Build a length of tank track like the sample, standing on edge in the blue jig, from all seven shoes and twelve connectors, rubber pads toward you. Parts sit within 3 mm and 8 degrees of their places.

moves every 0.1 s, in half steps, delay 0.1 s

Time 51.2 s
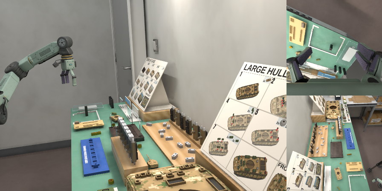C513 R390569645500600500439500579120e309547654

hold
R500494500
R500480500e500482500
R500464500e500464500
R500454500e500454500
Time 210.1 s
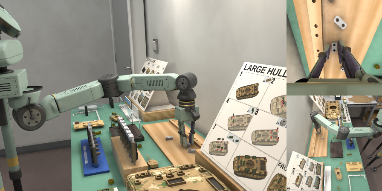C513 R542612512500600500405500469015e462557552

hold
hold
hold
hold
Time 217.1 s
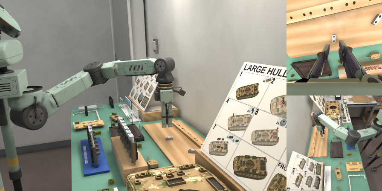C513 R524601531499600500507500400028e444547572

R506538500
hold
R500504500
hold
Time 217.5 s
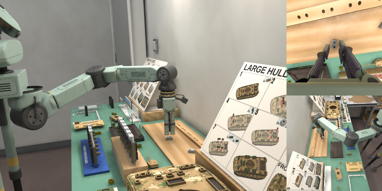C513 R525606531500600500506500400028e445549572

hold
hold
R500512500
R498524499500502500500
R498530499
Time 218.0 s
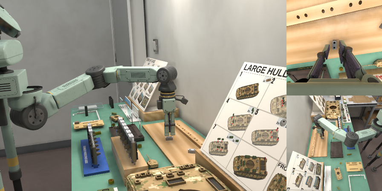C513 R525608531500600500506500400028e445550573

R500526500
R500516500
hold
hold
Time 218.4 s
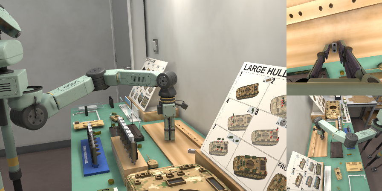C513 R525612531500600500505500400028e445552573

R500498500500500500472
hold
R500500500
hold
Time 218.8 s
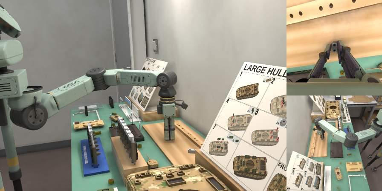C513 R525612531500600500505500400017e445552573

hold
hold
hold
hold
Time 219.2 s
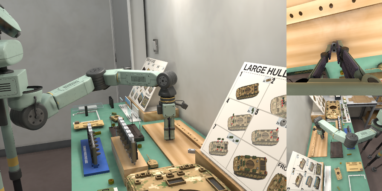C513 R525612531500600500505500400014e445552573

R500482500
R496462499500502500500
R483438493500506500500
R466424487500512500500
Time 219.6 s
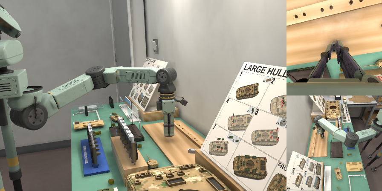C513 R524606531500600500504500400014e444550573

R447418482500526500500
R433422478500540500500
R428428475499548502500
R424432474499552504500
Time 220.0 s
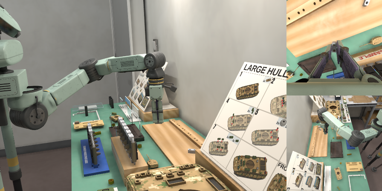C513 R512589527501600501481501402014e437542575

R418438472499552502500
R415442469499552502500
R411452468499552502500
R407462467499552504500e475502516
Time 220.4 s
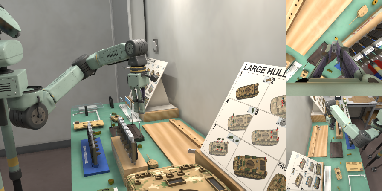C513 R491574519501600500441501419014e427536579

R403476466499554504500e481512518
R401488466499554502500
R399498467501552502500
R398506465499552502500
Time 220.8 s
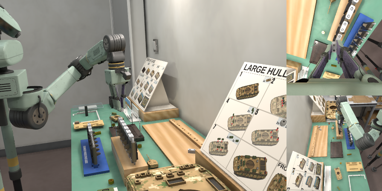C513 R470571512501600501414502449014e422538583

R400514465499546504500
R403522466499536504500
R425544472499522504500
R443562479
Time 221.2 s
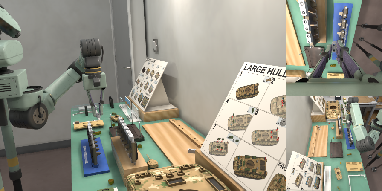C513 R450577505501600501404501474014e421542586

R468562489
R487548495
R497526497
hold
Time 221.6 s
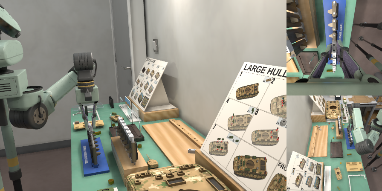C513 R446587503500600500403500474014e421546587

hold
hold
hold
R501508502
R501516502
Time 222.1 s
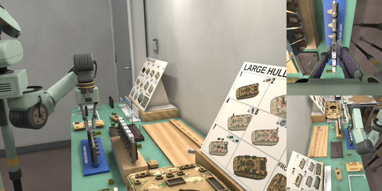C513 R446587503500600500403500474014e421546587

R499520502
R500520500
R500518500
R500516500
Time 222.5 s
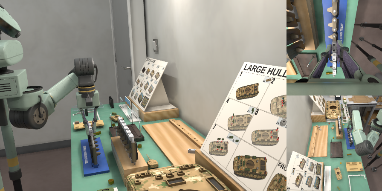C513 R446592503500600500403500474014e421549588

R500510500
hold
hold
R500502500500500500510
R500502500500500500508
